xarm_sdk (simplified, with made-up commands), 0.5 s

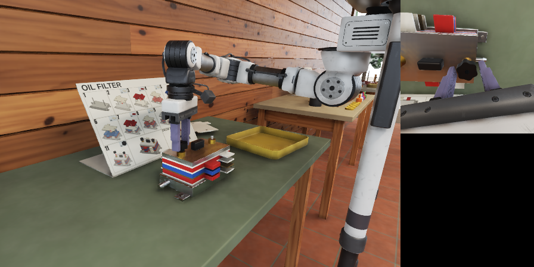R 524 365 128, 0 0 -100, -26 96 0, 43. Base. Camera 96 832 346, 59 -76 -29, -79 -62 2
arm.set_servo_cartesian([523.7, 364.5, 128.0, -180.0, 0.2, -164.7])
arm.set_gripper_position(331)
base.move(0.0, 0.0, 0.0)

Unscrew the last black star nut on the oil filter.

arm.set_servo_cartesian([523.4, 364.6, 128.5, -180.0, 0.2, -231.3])
